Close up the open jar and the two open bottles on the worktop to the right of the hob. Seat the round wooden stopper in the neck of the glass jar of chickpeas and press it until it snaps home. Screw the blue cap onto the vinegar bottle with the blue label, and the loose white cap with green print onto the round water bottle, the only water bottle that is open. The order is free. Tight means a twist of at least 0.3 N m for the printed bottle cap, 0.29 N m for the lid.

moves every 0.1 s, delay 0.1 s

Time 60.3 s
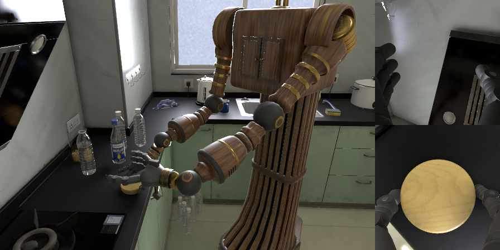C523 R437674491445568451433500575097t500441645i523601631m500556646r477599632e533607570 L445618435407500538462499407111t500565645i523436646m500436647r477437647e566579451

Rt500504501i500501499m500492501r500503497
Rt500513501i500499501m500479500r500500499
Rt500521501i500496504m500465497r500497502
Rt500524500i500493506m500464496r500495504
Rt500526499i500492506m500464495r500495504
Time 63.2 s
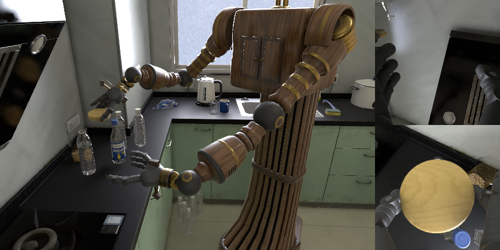C523 R396604534434570472454492588092t500443645i523584643m500552647r477587641e496582608 L445618435407500538462499407111t500565645i523436646m500436647r477437647e566579451

R470512541501511496500
R470522537499511496500
R471529533498511497500
R473533528497511499500
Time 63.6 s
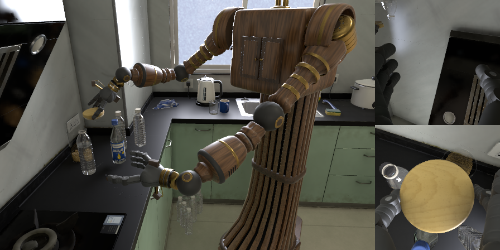C523 R382611552435574483469495595092t500443645i523584643m500552647r477587641e491575611 L445618435407500538462499407111t500565645i523436646m500436647r477437647e566579451

R475531523497510500500
R480523515498507501500
R485514507498504501500
R492506502499502501500
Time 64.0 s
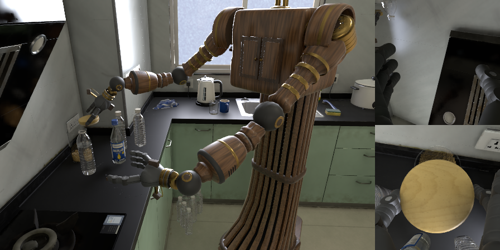C523 R372623561434574488481499598092t500443645i523584643m500552647r477587641e489577604 L445618435407500538462499407111t500565645i523436646m500436647r477437647e566579451

hold
hold
hold
hold
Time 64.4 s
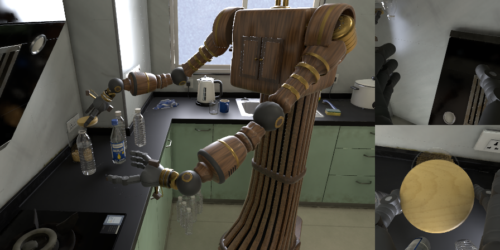C523 R371624561433573488482500598092t500443645i523584643m500552647r477587641e488578602 L445618435407500538462499407111t500565645i523436646m500436647r477437647e566579451

hold
R491499498501500497500
R483499496501500494500
R480501495501500492500
R480504495502500492500
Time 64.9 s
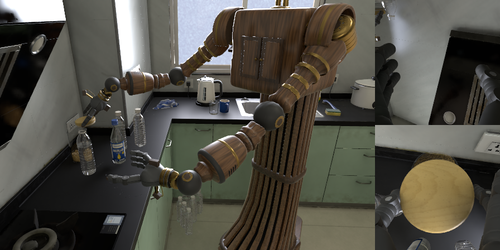C523 R367624560436576489482500598092t500443645i523584643m500552647r477587641e484577596 L445618435407500538462499407111t500565645i523436646m500436647r477437647e566579451

R482506496501500494500
R486507498501500497500
R490508499
R493508499500501500500
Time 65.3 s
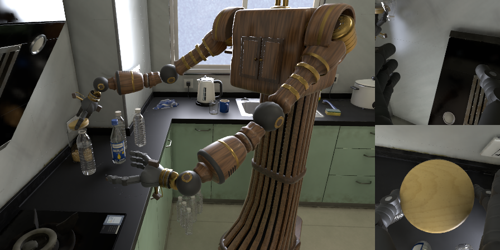C523 R359627558444582490482500598092t500443645i523584643m500552647r477587641e475570582 L445618435407500538462499407111t500565645i523436646m500436647r477437647e566579451

R495507499
R495505499
R495503499
R495502499
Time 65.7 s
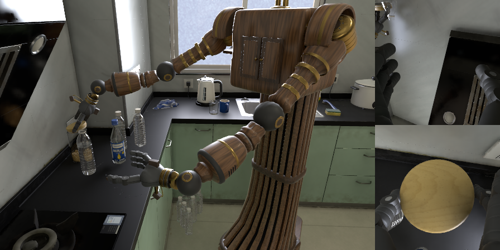C523 R356631558444582490482500598092t500443645i523584643m500552647r477587641e472566576 L445618435407500538462499407111t500565645i523436646m500436647r477437647e566579451

R497502499500500501500
R498501500500500502500
R500502501499500505500
R502503501499500507500
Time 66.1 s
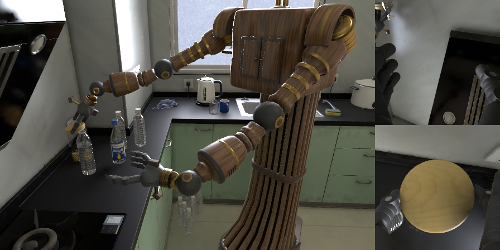C523 R354632557443581490482499598092t500443645i523584643m500552647r477587641e470563573 L445618435407500538462499407111t500565645i523436646m500436647r477437647e566579451

R503504501499500508500
R503504501498500509500
R503504501498500509500
R503504501499500508500
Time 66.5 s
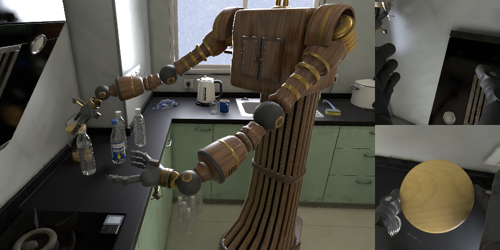C523 R355633558434574489482499598092t500443645i523584643m500552647r477587641e476572579 L445618435407500538462499407111t500565645i523436646m500436647r477437647e566579451

hold
hold
hold
R501500500
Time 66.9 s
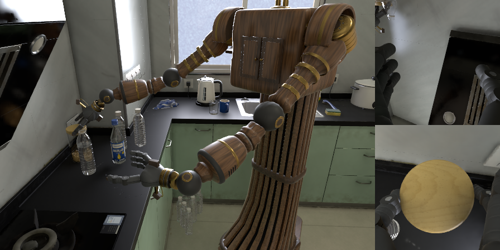C523 R355634558428569488482499598092t500443645i523584643m500552647r477587641e479575582 L445618435407500538462499407111t500565645i523436646m500436647r477437647e566579451

hold
R501502500
R501504500
R501505500
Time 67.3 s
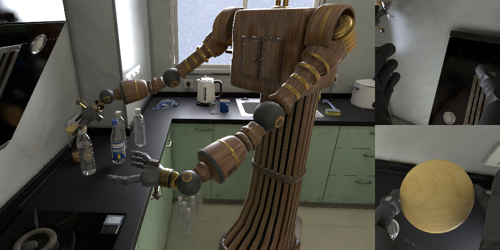C523 R356635558428569488482499598092t500443645i523584643m500552647r477587641e479575582 L445618435407500538462499407111t500565645i523436646m500436647r477437647e566579451

R500508500500500500500
R500510500
R501512501
R501514501
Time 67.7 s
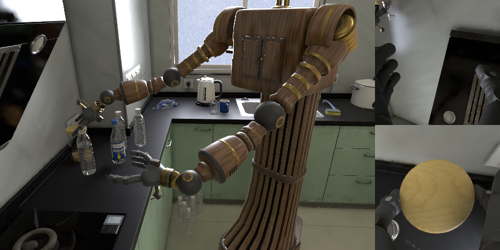C523 R356635558427568487482499598091t500443645i523584643m500552647r477587641e479575581 L446617435407500538462499407111t500565645i523436646m500436647r477437647e566579451

R500516501
R500518501
R500520501
R500522502
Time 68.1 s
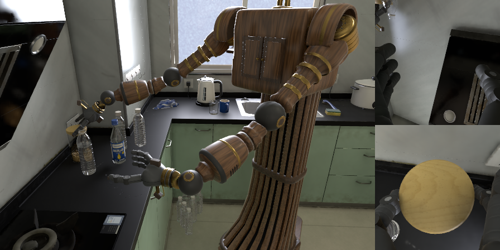C523 R356635557427567487482500598092t500443645i523584643m500552646r477587641e479575580 L447617435407500538462499407111t500565645i523436646m500436647r477437647e566579451

R500525502
R500527502
R495505500500500499500
hold
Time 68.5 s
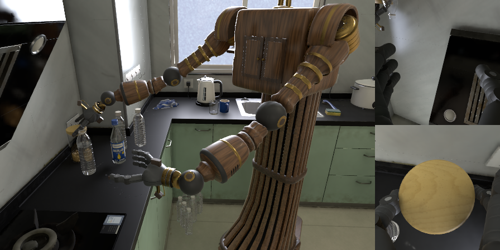C523 R356635557426566486482500598091t500443644i523584643m500552646r477587641e478574579 L447617435407500538462499407111t500565645i523436646m500436647r477437647e566579451

hold
hold
hold
hold
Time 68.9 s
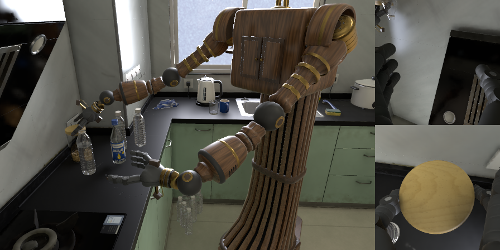C523 R355635557427566486482500598091t500443644i523584643m500552646r477587641e478574580 L446617435407500538462499407111t500565645i523436646m500436647r477437647e566579451

R497502500500500500500
hold
hold
hold
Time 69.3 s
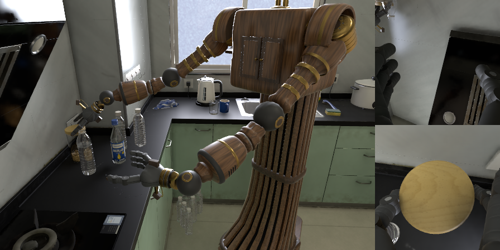C523 R354635557426566486482500598091t500443644i523584643m500552646r477587641e479575580 L445618435407500538462499407111t500565645i523436646m500436647r477437647e566579451

hold
hold
hold
hold
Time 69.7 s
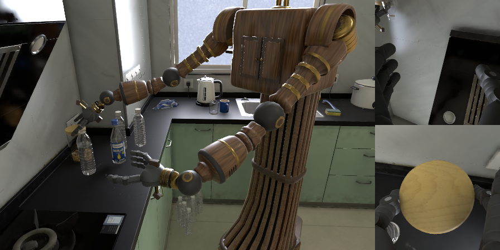C523 R354635557426566486482500598091t500443644i523584643m500552646r477587641e479575580 L446618435407500538462499407111t500565645i523436646m500436647r477437647e566579451

R500500500
hold
hold
hold
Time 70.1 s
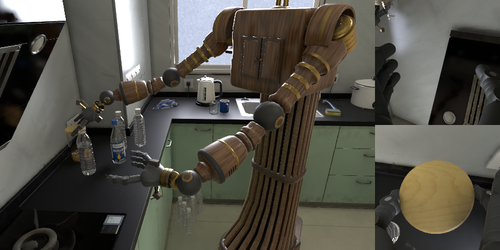C523 R354635557427567486482500598091t500443644i523584643m500552646r477587641e479575581 L445618435407500538462499407111t500565645i523436646m500436647r477437647e566579451

hold
R500500500
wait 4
Rt500519501i500502499m500471498r500501499
Rt500501500i500501500m500500501r500501500
Rt500499500m500501500
Rt500497500m500502500r500501499
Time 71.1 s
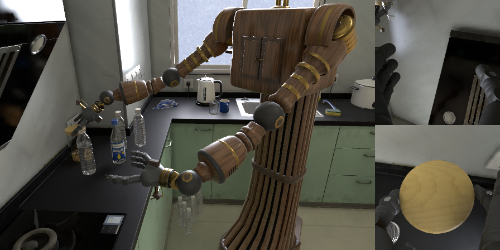C523 R354635557427567486482500598095t500442644i523585643m500554646r477586642e479575581 L445618435407500538462499407111t500565645i523436646m500436647r477437647e566579451

Rt500496500i500499500m500502500
Rt500494500i500505497m500506500r500504497
Rt500493500i500512492m500508500r500510493
Rt500496500i500514490r500512491
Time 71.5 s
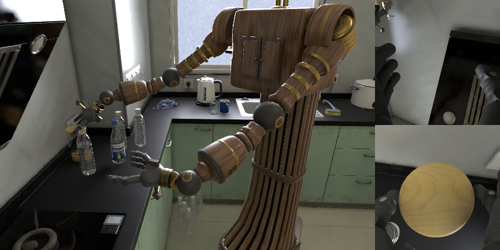C523 R354635557427566486482500598104t500437644i523587641m500558646r477589640e479575580 L445618435407500538462499407111t500565645i523436646m500436647r477437647e566579451

Rt500499500i500510492r500511492
Ri500508494r500507494
Ri500507494r500504496
hold
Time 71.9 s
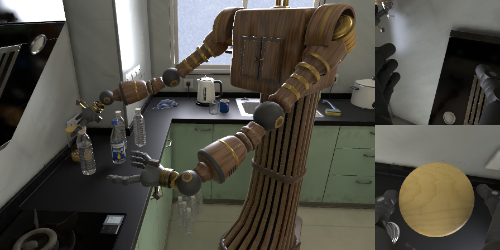C523 R354635557427566486482500598111t500434644i523598633m500563646r477600631e479575580 L445618435407500538462499407111t500565645i523436646m500436647r477437647e566579451

R501497501r500502498
R503494501
R508486501
R515475502
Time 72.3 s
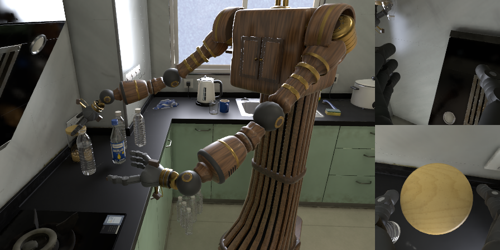C523 R355633557427567486482500598110t500435644i523602630m500563646r477602629e479575582 L445618435407500538462499407111t500565645i523436646m500436647r477437647e566579451

R521467502
R526467501
R526473500
R520481499500500499500
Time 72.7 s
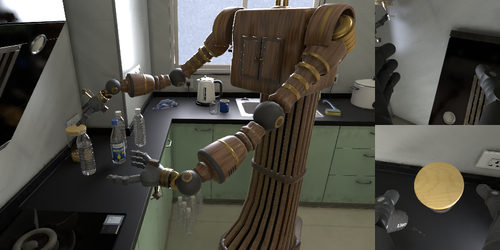C523 R365620558426566487482500598110t500435644i523602630m500563646r477602629e486578597 L445618435407500538462499407111t500565645i523436646m500436647r477437647e566579451

R512489499
hold
hold
R500500500
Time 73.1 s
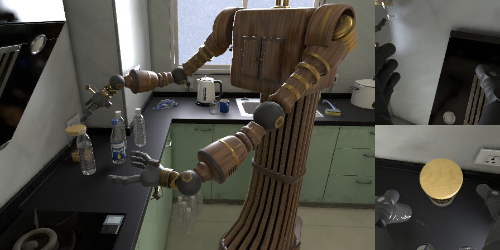C523 R369616558427567487482500598110t500435644i523602630m500563646r477602629e489577604 L445618435407500538462499407111t500565645i523436646m500436647r477437647e566579451

hold
R503497498t500508500m500492500
R506493494500499500500t500513500m500487500
R510488489500498500500m500487500
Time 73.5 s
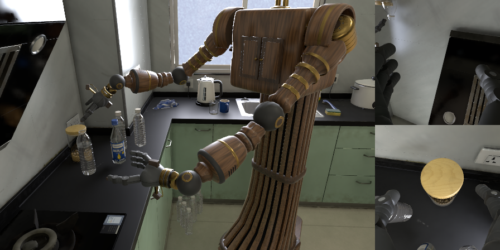C523 R370615557427567487482500598103t500438644i523602630m500559646r477602629e489577604 L445618435407500538462499407111t500565645i523436646m500436647r477437647e566579451

R517482483500498500500t500508500m500487500
R521479476501498499500t500505500m500487500
R522480468501498499500t500505500m500487500
R522486461501497501500t500507500m500495500
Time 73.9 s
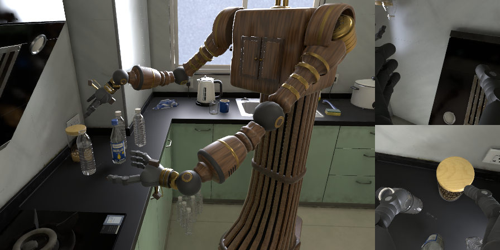C523 R378607548428568485479499598078t500447645i523602630m500543646r477602629e490578605 L445618435407500538462499407111t500565645i523436646m500436647r477437647e566579451

R521494458503496503500t500509500m500495500
R519503461502496503500t500510500
R518513468498496502500t500510500
R513518478496497501500t500501500m500494499r500500501
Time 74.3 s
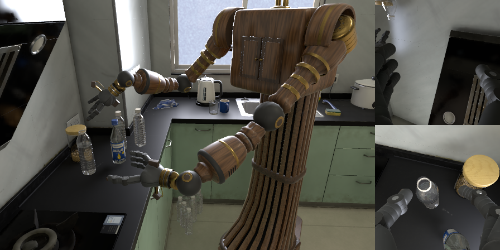C523 R387606530426565482474497596063t500456645i523602630m500537646r477602629e494586595 L445618435407500538462499407111t500565645i523436646m500436647r477437647e566579451

R502516489497499501500t500511499i500498502m500480496r500497503
R495511495498500500500t500501500i500500499m500499500r500500501
R496505498t500503500m500505501
Rr500501499
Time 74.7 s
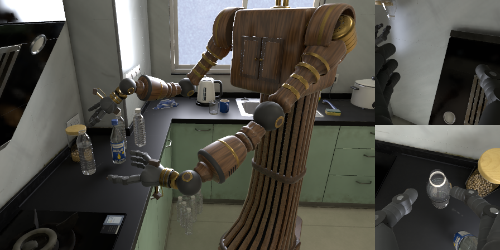C523 R388613525426564479472500596048t500462644i523601631m500528645r477602630e497590590 L445618435407500538462499407111t500565645i523436646m500436647r477437647e566579451

Ri500504496
Ri500504496r500502498
Ri500504496
R499500500t500503500m500497500r500502498
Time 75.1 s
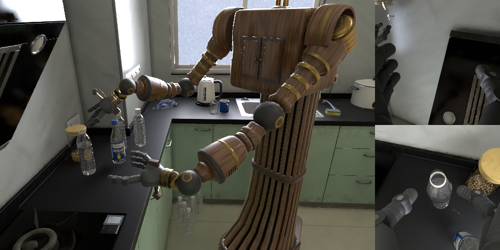C523 R388613525426564479472500596055t500462645i523599632m500535646r477600631e497590590 L445618435407500538462499407111t500565645i523436646m500436647r477437647e566579451

R495504499t500505500m500495500
R489509497
R484513495t500505500i500504496
R482515495t500506499i500503497m500491498r500502498
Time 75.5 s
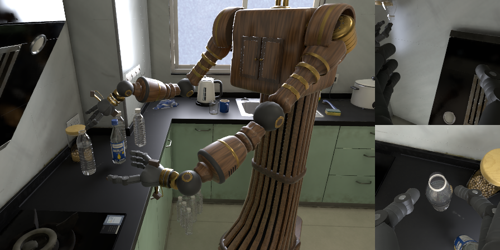C523 R384615524426564479472500596048t500466645i523598633m500531646r477600632e496590587 L445618435407500538462499407111t500565645i523436646m500436647r477437647e566579451

R486513496t500502500i500504496m500499500r500503497
R491508497t500505499i500504497m500492499r500502498
R496503498t500499500i500505496m500503501r500504496
Rt500499501r500503497
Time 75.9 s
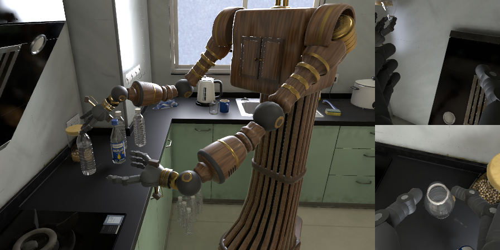C523 R378621523426564479472500596038t500470644i523599632m500526646r477599632e494589581 L445618435407500538462499407111t500565645i523436646m500436647r477437647e566579451

Rr500503498
hold
R500500501t500503500m500497500r500503497
Rt500505500m500496500
